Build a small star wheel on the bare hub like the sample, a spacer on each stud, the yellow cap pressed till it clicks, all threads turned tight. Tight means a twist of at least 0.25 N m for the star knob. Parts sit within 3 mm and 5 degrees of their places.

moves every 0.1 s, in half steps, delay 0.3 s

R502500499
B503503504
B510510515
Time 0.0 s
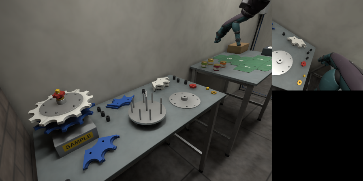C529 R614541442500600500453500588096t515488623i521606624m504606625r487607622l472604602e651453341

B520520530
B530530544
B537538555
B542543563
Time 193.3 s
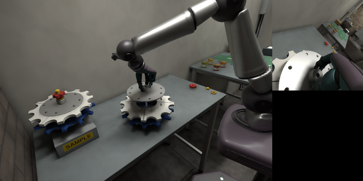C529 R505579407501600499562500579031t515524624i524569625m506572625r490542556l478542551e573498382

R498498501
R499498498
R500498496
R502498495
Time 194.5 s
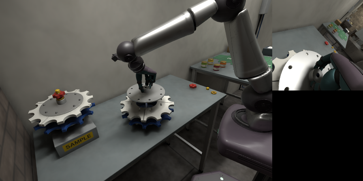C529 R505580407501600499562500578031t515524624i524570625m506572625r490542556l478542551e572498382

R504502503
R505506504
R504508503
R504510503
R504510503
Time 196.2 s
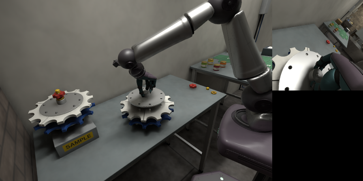C529 R505587407501600499562500578031t515524624i524569625m506572625r490542556l478542551e570499383

hold
hold
hold
hold
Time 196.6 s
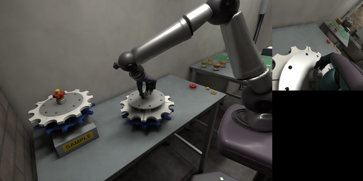C529 R505590407501600499562500578031t515524624i524569625m506572625r490542556l478542551e569500383

hold
hold
R504496500
R505496502
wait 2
Rt503524492m500487495r500501500
R503500501
R503504501
R503508501
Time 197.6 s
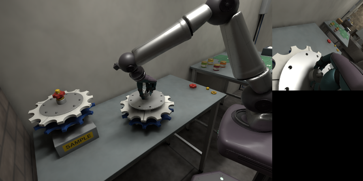C529 R505591407501600499562500578031t515524624i524569625m506572625r490542556l478542551e569500383

R503510501
R503510501
R503508501
R503508501
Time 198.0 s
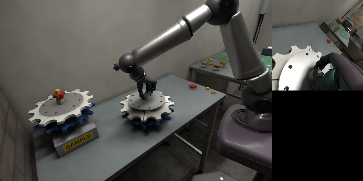C529 R505591407501600499562500578031t516524624i524569625m506571625r490543556l478542551e569500383

R504508500
R504508500
R503506501
R503504501
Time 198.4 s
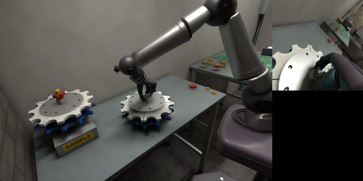C529 R505594408501600499562500578031t515524624i524569625m507571625r490543556l478542551e568501383

hold
hold
hold
Rt501516496i499493499m499492498
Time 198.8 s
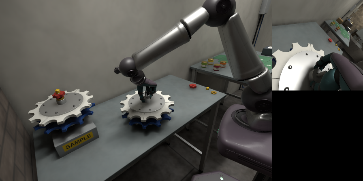C529 R505595407501600499562500578032t515524624i524569625m507571625r490543556l478542551e567501384

Rt500504500i500498500m500498500
R503496501t500499500i500502500m500502500
Rt500497500i500504500m501504500
Rt500494500i500507500m500507500r500499501l500500501
R503494501t500491500i500508500m500507500r500498503l500498504
R503484501t500494500m500504500r500499503l500499503
R504470500r500499506l501498505
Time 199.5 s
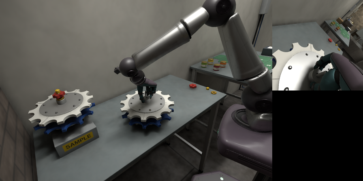C529 R505595408501600499562500578036t515521624i524571625m506574625r490543556l478542551e567501384

R504458500i499501500l501500503
R504456500l500500503
R503468501r500500502l500500502
R503480501r500500502
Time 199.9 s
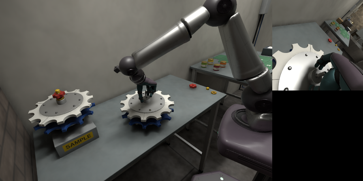C529 R505593408501600499562500578050t515514624i524579625m507580626r490541560l478540554e568501383

Rr500500502l501500501
Rl501500501
Rr500499501
Rr500499501
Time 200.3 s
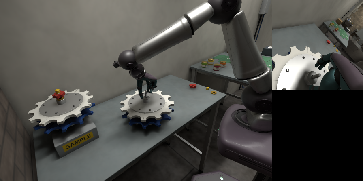C529 R505588408501600499562500578051t515514624i523579625m507580626r490541564l478540558e570499382

Ri500501500m500499499
Rt500494501i499508501m499489495
Rt500485501i496516501m498474480
Rt500479499i495522499m499468462l500499501
Rt500481498i494515499m501477458
Rt500488498i495510498m501489470
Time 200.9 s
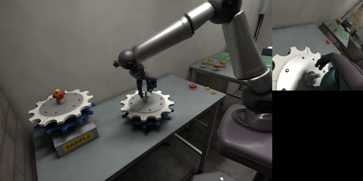C529 R505587408501600499562500578052t515512624i523582626m506577624r490540566l479540559e570499382

Rt500494499
Rm500499495
hold
R504488500t500511501i500485501
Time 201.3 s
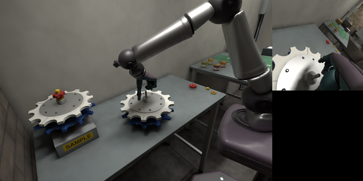C529 R505587408501600499562500578069t515489623i517604625m506544579r490540566l478539560e570499382

R508468502500502500500t500516501i500483499
R529454511t500514499i500485496e535482497
R566456528501504502500t500510494i501486483e562472493
R598472542500504500500t501511486i501489484
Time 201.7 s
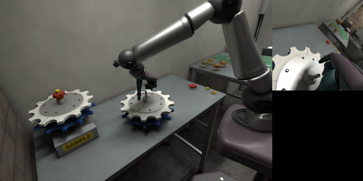C529 R506587408501600499562500578061t515494624i515596625m506543574r490540566l478539560e570499382

R619496551500506500500t501511484i500495490
R626516554t500505491i500499497
R627530556500506500500t499502496
R627536556t500504499i501496498m500500499r500500499l501500499
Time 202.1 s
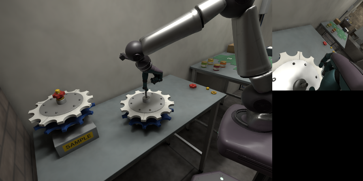C529 R515581412501600499564500577034t516511615i516577609m506543574r490540566l478539560e578495381

R628538555500504500500t500503498i500499500m500501500r500501500l501500500
R627540553500504500500t500504499i500496499m500500499r500500499l500500499
R627540553500506500500t500500499i499501501m500500501r500500501l500500501
R627540553
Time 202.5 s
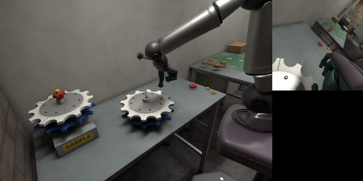C529 R535586421501600499566500575028t516517608i516575607m506543574r490540566l479539559e591491377

R627540553500506500500i500502500
R627540553
R626540554502506499500
R626540554l500500499
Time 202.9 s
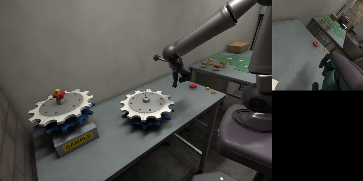C529 R555592430501600499567500574027t516518607i516576608m506543574r490540566l479539560e599489373

R626540554502504499500
R627538553500504500500
R627540553500506500500
R626540554
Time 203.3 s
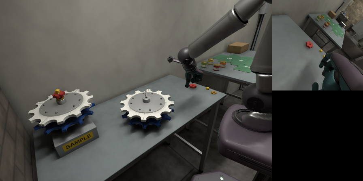C529 R575599439501600499569500572027t516517607i516576607m506543574r490540567l478539560e603488370

R626540554502506499500
R626538554
R626536554502504499500
R616532548e506510556
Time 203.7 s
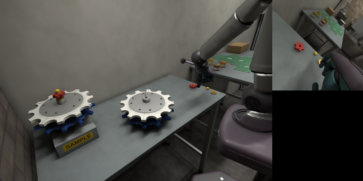C529 R594605448500600498571501570027t516517607i516576607m506543574r490540567l478539559e603488373

R597524540
R570516528500502500500
R540508515
hold
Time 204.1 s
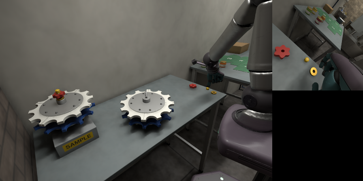C529 R614611456501600499573500569027t516517607i516576607m506543574r490540567l478539559e603490381

R505500502
hold
hold
hold
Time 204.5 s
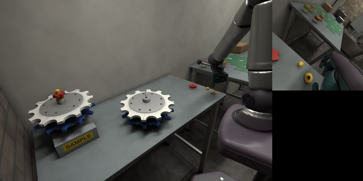C529 R620613459501600498573501568027t516517607i516576607m506543574r490540567l478539559e604490385

hold
R499500498
R497500499
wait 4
R502518499
R504536500
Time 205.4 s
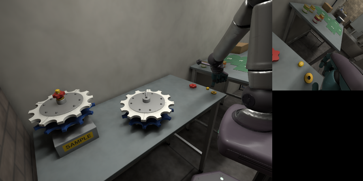C529 R620613459501600499573500568027t516517607i516576607m506543574r490540567l478539559e604491385

R504558500
R505568502
R503568501
R503560501
R502540499
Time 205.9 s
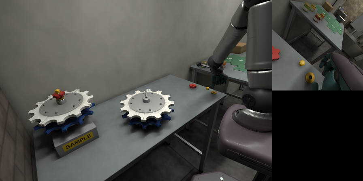C529 R620617459501600499573500568027t516517607i516576607m506543574r490540567l478539559e602492390

R502524499t501506500i500494501
R502510499502500499500t502513500i501488501
Ri501488500
R501502497t501505500i501495500
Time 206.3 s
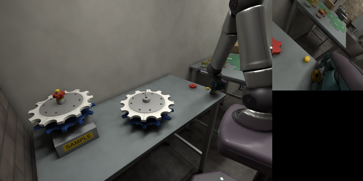C529 R621627459501600498573501568027t516517607i516576607m506543574r490540567l478539559e598497400

Rt499497498i500498498m500500499r500500499
R501504497t499500498i501496497m500500497r500500497l501501498
Rt500503498i501494497
Ri501496498m500500497r500500497l501501497
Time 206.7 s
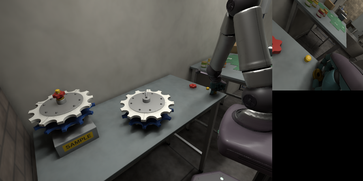C529 R621628460501600499573500568016t517525608i517569609m506543574r490540567l478539559e597497401

Rt501506499i501494499m500500497r500500497
Rt501506498i501493498m500500497r500500497l500500498
Rm500500497r500500497l500500498
R500494500m501500497r500500497l500500498
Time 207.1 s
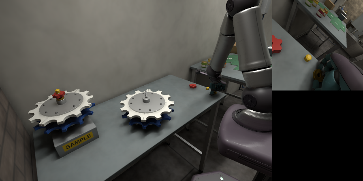C529 R621629459501600499573500568017t517524606i517568607m506543571r490540564l479540557e597497401

R500482500t500505498m501500497l500501498
R499460498500498500500m500500497r500501497l500501498
R494434497500496500500
R480410488500490500500i501492497m500501498l500501498
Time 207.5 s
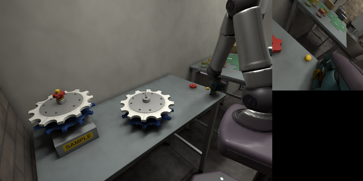C529 R621628459501600499573500568017t517524606i517568607m506543568r490540560l479540554e597497401

R459392479500484500500
R435388469500478500500m500501498r500501499
R416394459498472501500
R401408452498470501500
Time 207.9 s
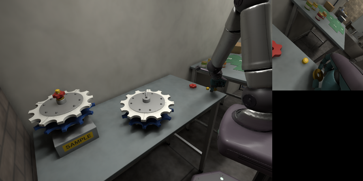C529 R620620459501600499572500570016t517524606i517568608m506544564r490541557l478541552e600493392

R390422449498468501500r499501499
R382432446500466500500
R376442445500466500500
R373450444498466501500
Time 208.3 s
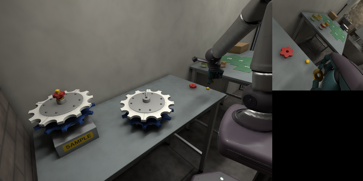C529 R608603454501600499562500579017t518524606i517568608m506545563r490542557l478542551e606488371

R372456442498466501500
R370462441498466501500
R370466441498466501500
R370470441498466501500
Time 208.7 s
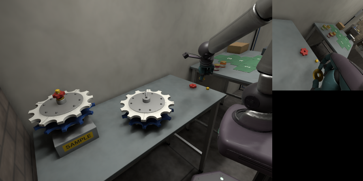C529 R589593445502600500546499589017t518524606i517568608m506545563r490542556l478542551e611487358

R370472441498466501500
R367472441501466502500
R367474441501466502500
R369478440500466500500
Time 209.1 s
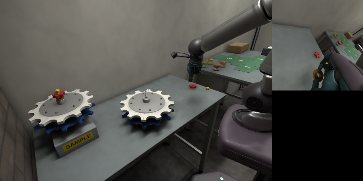C529 R568587436502600500529500596017t518524606i517568608m506545563r490542556l478542551e614488355

R369480440498466501500
R367482441498466501500
R367484441498466501500
R367490441498468501500
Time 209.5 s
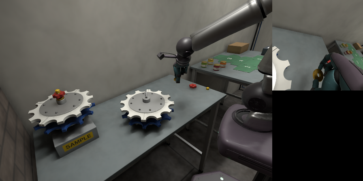C529 R546583426502600501511499599017t518524606i517568608m506545563r490542556l478542551e612487359

R370498441498468501500
R382508446499472503500e431512556
R403516455501478502500e436514549
R433518469501486502500
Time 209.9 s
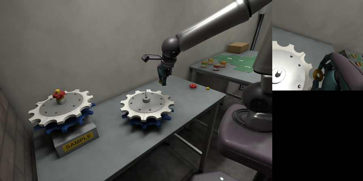C529 R525581416502600500492500600017t518524606i517568608m506545563r490542556l478542551e604487366

R463512482
hold
hold
hold
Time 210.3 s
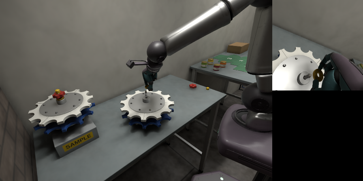C529 R508583409502600500479500598017t518524606i517568608m506545563r490542556l478542551e594489374

hold
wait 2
R505498502
hold
hold
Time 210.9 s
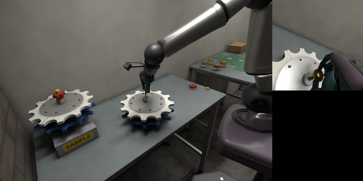C529 R505584408502600501478500597017t518524606i517568608m506545563r490542556l478542551e592490375

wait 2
R504504498
R503512496
R500522496t499505498r500501500
R501528497499500503500
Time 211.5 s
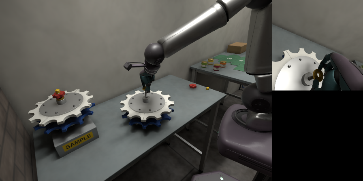C529 R506583408501600501478500597017t518524606i517568608m506545563r490542556l478542551e592490375

R502538499498500513500
R505546502495500521500
R505546502495500521500
R504540500
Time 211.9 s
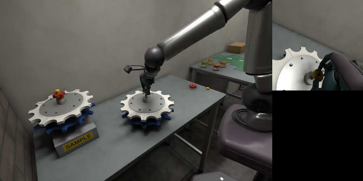C529 R505587407501600500478500597017t517524607i517568608m506545563r490543556l478542551e591490376

R502526499498500508500
R502516499
hold
hold
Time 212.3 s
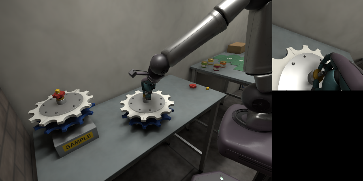C529 R505594407491600498478500597017t517525606i517568608m506545562r490543556l478542551e590490376

hold
R503498501t499503499i501494498
R503496501t500501500i500498500
Rt500499500i500501500
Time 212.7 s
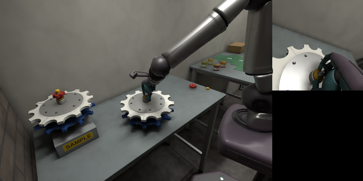C529 R505595407490599498477500597017t517525606i517568608m506545562r490543556l478542551e590491377

Rt500496501i500503500
Rt499494499i499505499
R502494499t499493499i499508499m500500504r500498503l501498502
R502482499t499496500i499506500m500499506r500497504l501497503
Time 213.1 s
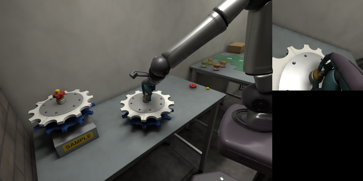C529 R505595407490599498477500597018t517524607i517569608m506545562r490543556l478542551e590491376

R502470499t500498500i500503500m500499511r500498506l500498505
R503458501m500500508
R503456501m500500507r500500503l500500503
R502466499m500501507r500500502
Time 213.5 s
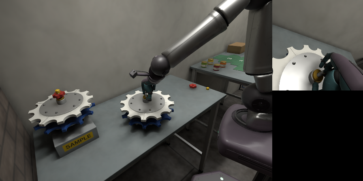C529 R505594407490599498477500597028t516517607i516577608m506544567r490540559l479539554e590490376

Rm500500502r500500502l501500502
Rm500500499r500500502
Rm500500497r500500502l501500502
R503498501m500500498
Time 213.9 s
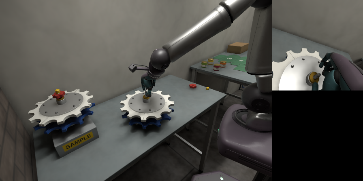C529 R505588407490599498477500597028t516517606i516577607m506544578r490540563l478539557e594489374

Rr500500501
Rt500500501i499501502
Rt501496508i498507510
Rt503487515i498517516
Rt499477515i500522513
Rt498477509i501517507
